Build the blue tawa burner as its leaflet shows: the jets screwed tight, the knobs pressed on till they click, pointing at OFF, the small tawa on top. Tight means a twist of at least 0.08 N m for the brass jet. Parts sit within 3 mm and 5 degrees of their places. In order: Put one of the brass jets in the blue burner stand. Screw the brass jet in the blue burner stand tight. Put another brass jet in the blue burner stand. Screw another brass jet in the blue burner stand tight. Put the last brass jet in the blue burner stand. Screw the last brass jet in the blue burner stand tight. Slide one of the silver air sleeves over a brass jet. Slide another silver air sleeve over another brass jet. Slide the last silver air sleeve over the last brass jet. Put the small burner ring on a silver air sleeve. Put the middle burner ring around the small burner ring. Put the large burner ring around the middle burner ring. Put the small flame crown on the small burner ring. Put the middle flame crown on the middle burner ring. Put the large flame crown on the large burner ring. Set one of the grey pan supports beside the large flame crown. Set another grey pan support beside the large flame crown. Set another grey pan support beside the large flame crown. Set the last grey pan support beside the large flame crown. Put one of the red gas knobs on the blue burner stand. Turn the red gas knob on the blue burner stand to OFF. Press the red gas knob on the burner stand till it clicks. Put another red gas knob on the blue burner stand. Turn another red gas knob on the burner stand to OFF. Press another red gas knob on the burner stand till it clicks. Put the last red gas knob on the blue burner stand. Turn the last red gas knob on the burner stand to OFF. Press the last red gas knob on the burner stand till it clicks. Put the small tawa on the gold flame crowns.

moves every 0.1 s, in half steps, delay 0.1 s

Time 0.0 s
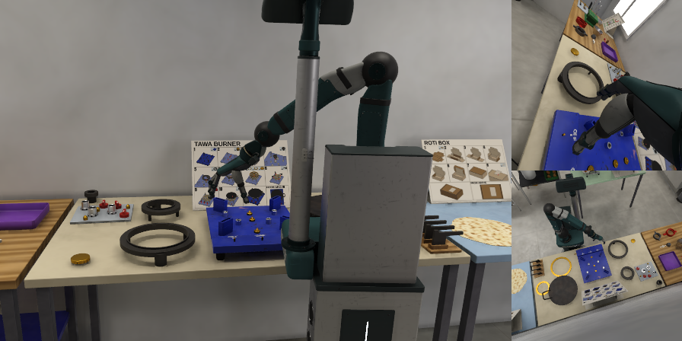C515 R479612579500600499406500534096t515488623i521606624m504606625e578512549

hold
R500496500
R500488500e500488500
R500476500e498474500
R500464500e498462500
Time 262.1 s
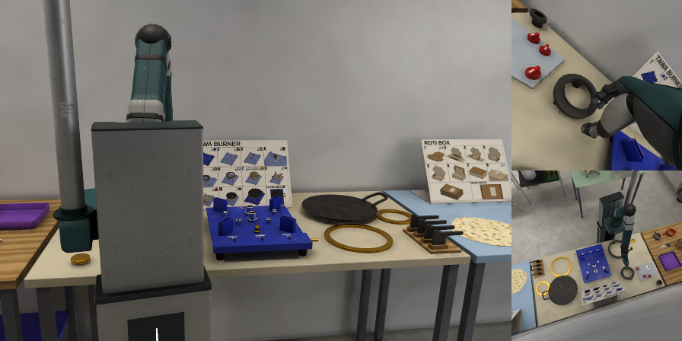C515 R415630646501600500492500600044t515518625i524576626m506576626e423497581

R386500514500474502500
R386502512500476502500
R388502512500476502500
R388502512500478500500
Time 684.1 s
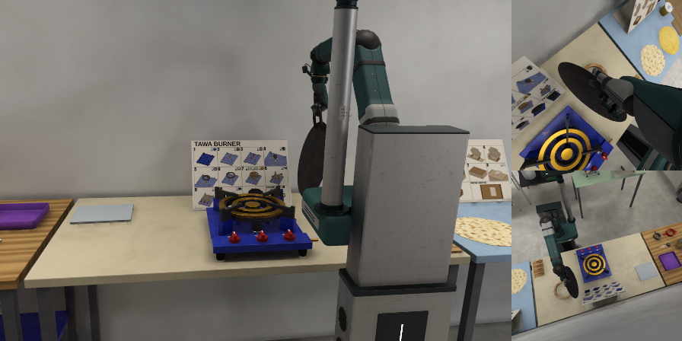C515 R548559680441580487578560518000t565596579i523548559m505546556e577496591

R476434479
R467432474
R459438469i501501496
R451446465
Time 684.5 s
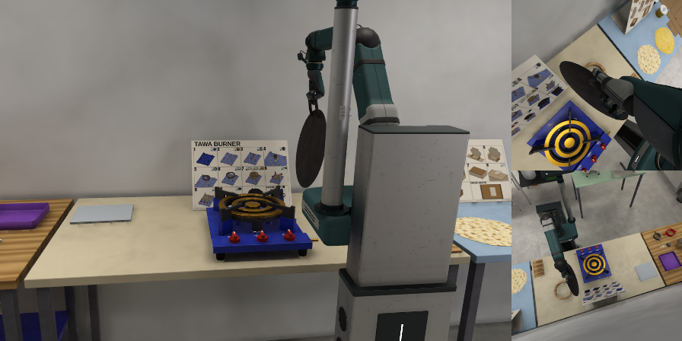C515 R542549676441580487578560518000t565596579i523548559m505546555e576495588

R442456462500502500500
R434466457
R431476452
R427482448
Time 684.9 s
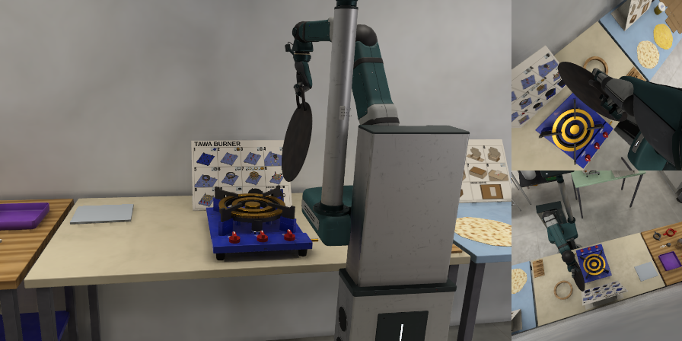C515 R526542667441580488578560518000t565596579i523548558m505546555e571493583

R425486448
R425488448
R425490450
R425490450
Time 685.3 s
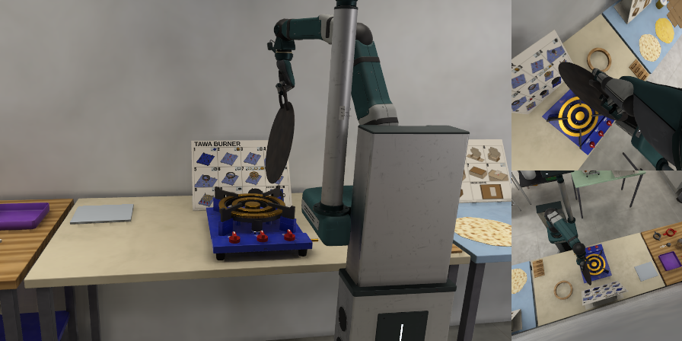C515 R509542656441580488578560518000t564596579i523548558m505546555e567492579

R425490448
R425488448
R425490448
R425490448
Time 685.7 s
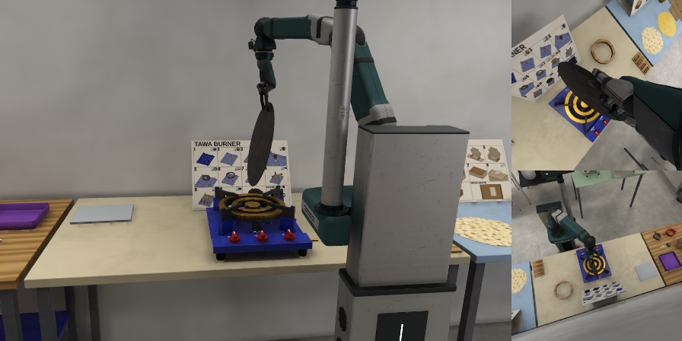C515 R491542645441580488578561518000t565596579i523548558m505546555e561493577

R427492450
R431496452498500498500
R438498457
R446498462
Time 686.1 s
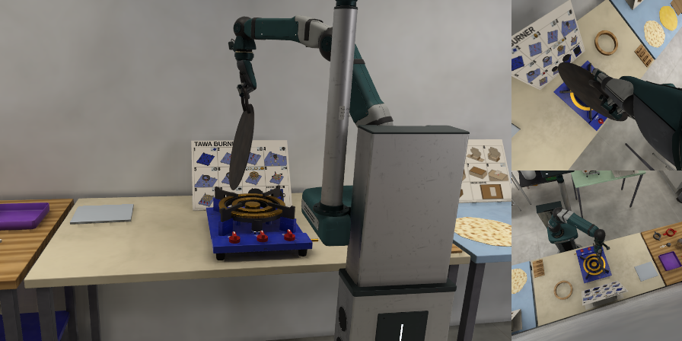C515 R475543635441580487578561517000t564596579i523548558m505546555e553496576

R455496465498502498500
R463498470i500502497
R471498475
R478498482
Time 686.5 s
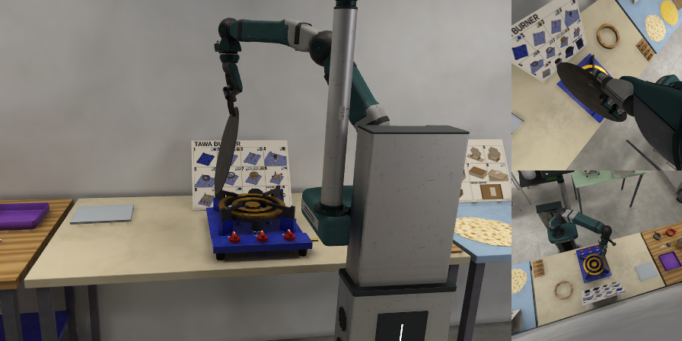C515 R465545629441580488578560517000t564596579i523548558m505546555e547499576

R487498487
R495498491
R501494494
hold
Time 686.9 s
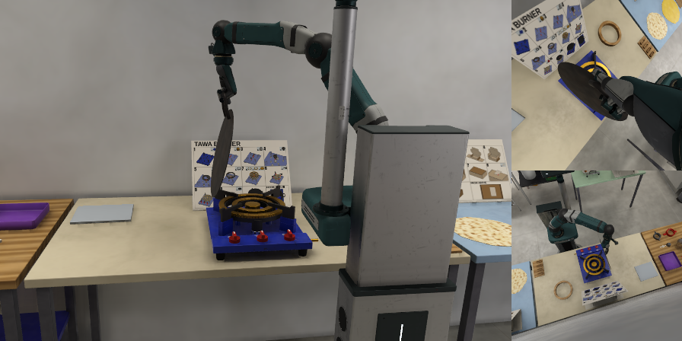C515 R462546628441580488578561517000t564596579i523548558m505546555e545500576

R506490497500502496500
hold
hold
R508506499
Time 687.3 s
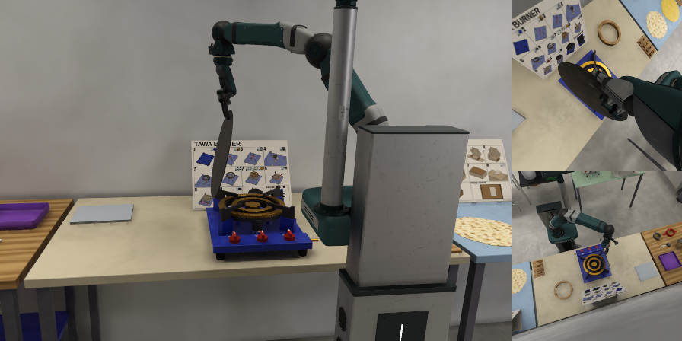C515 R462546627441580488578561516000t564596579i523548558m505546555e545500576

R512522501
R514538503
R518542504
R538528506
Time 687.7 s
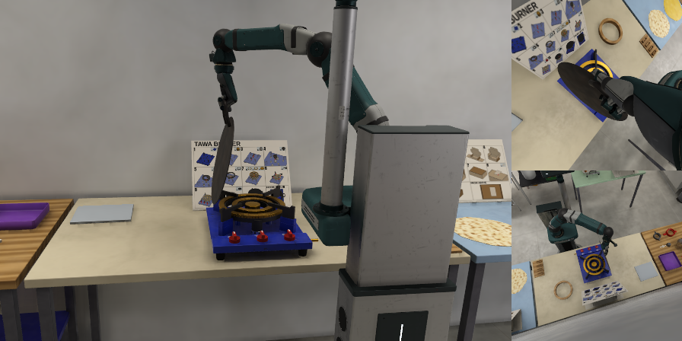C515 R463554628441580488578560516000t564596579i523548558m505546555e546499576

R557506508
R570496507500500496500
R572498508
R567502509
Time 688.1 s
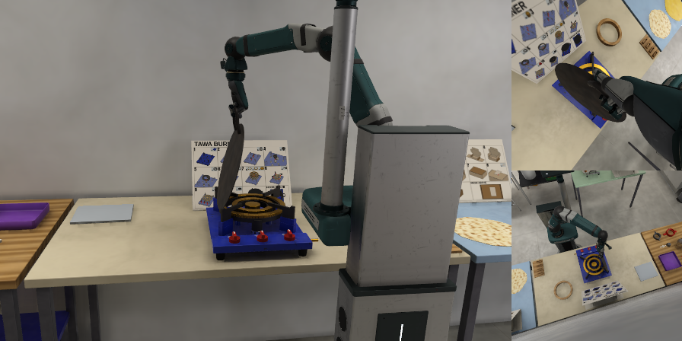C515 R476559630440579488578561516000t564596579i523548558m505546555e555494573

R565504509
R566508507
R566510507
R564512507
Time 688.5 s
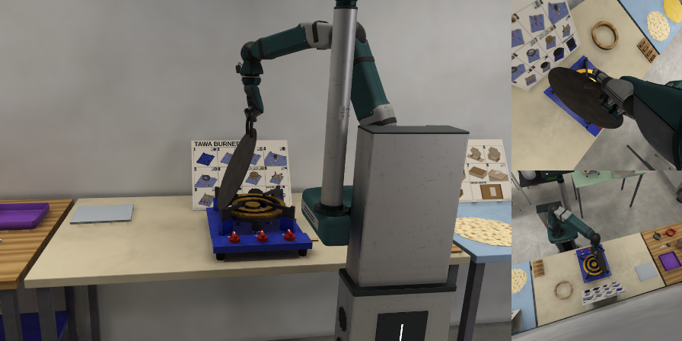C515 R488563632441580488578561516000t564596579i523547557m505546555e563491570

R562516507
R562518507
R562520507
R559524508
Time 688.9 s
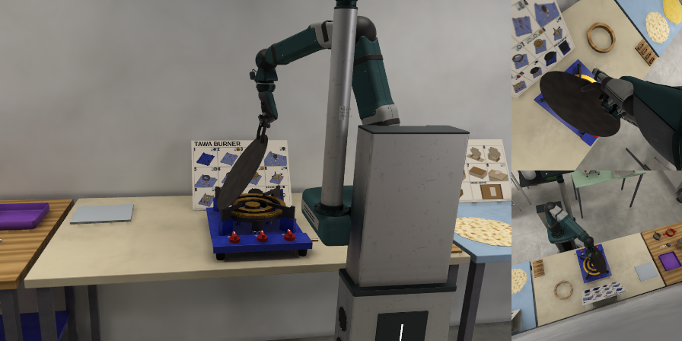C515 R499568634441580488578560516000t564596579i523547557m505546554e567489568

R558528506
R554530506
R551534508
R550538507
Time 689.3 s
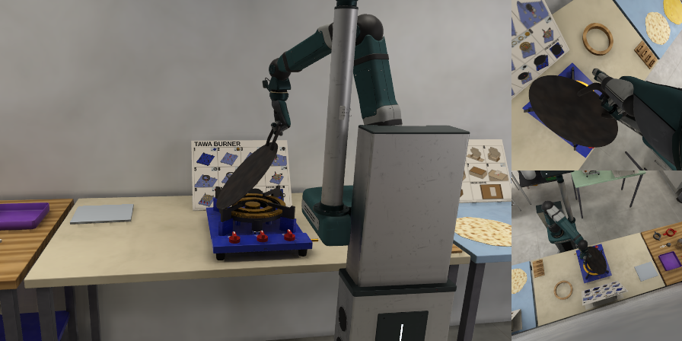C515 R512576636441580488578560516000t564596579i523547557m505545554e572488567

R548538505
R546542505
R542544504
R540544506
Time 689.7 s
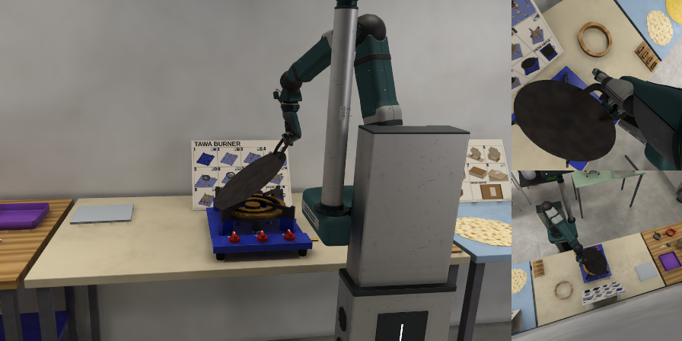C515 R521586638441580488578560516000t564597579i523547557m505545554e574488568

R538544506
R538548504
R534550504
R530552503
